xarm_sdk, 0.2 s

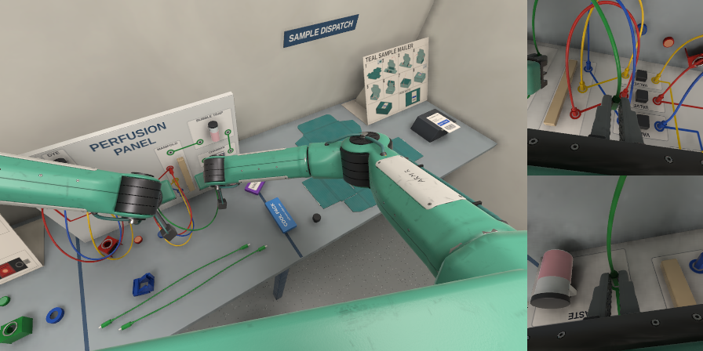R 679 82 80, 53 19 -82, -34 94 0, 10. L 530 215 211, 53 19 -82, -34 94 0, 10. Base. Camera 132 -11 759, 62 -10 -78, -17 -99 0
right.set_servo_cartesian([679.3, 81.7, 79.6, 179.9, 34.6, -160.3])
right.set_gripper_position(80)
left.set_servo_cartesian([530.4, 215.4, 210.5, 179.9, 34.6, -160.3])
left.set_gripper_position(80)
base.move(0.0, 0.0, 0.0)

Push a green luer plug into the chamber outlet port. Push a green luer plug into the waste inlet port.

right.set_servo_cartesian([679.2, 81.8, 80.5, 179.9, 34.6, -160.3])
right.set_gripper_position(172)
left.set_gripper_position(0)
